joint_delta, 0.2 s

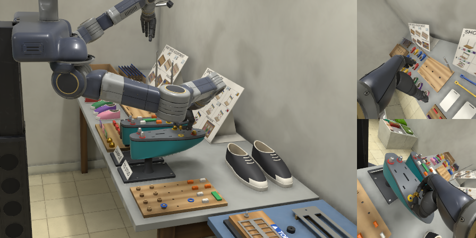R joints 23 82 -88 62 121 -82 -83, 498 -40 178, -3 4 -100, -47 88 5, 5, tips 18 33 106, 18 60 108, 6 45 63, -10 43 56, -22 42 51. L joints 56 100 -57 54 44 -104 53, 540 559 429, -1 0 -100, -34 -94 0, 96, tips 15 12 123, 21 -106 124, 4 -106 125, -13 -107 122, -28 -104 102. Torso joints 643. Base. Camera -43 -1451 753, 33 88 -33, 94 -33 6

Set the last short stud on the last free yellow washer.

R499491498494495502492495t501508495i502491495m500499500r500500500l501499501 B500500500
